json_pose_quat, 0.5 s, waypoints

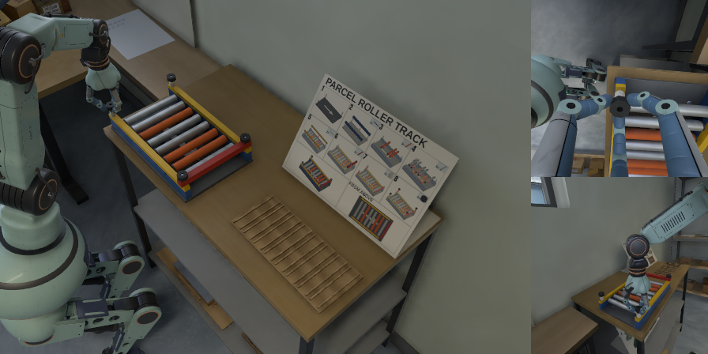R 240 258 98, -1 1 -100, 99 -16 -1, 22, tips 0 -19 145, 17 10 145, -16 9 146. Base. Camera 155 -1009 1108, 28 60 -75, 90 -43 0
{"arm": {"position": [0.240, 0.258, 0.098], "rotation": [0.005, -0.761, -0.649, 0.001], "gripper": 0.022, "thumb": [0.000, -0.019, 0.145], "index": [0.017, 0.010, 0.145], "middle": [-0.016, 0.009, 0.146]}, "base": [0.000, 0.000, 0.000]}

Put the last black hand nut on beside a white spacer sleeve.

{"arm": {"position": [0.238, 0.259, 0.096], "rotation": [0.004, -0.994, -0.109, -0.002], "gripper": 0.008, "thumb": [0.001, -0.006, 0.139], "index": [-0.001, 0.000, 0.135], "middle": [-0.002, 0.002, 0.138]}}
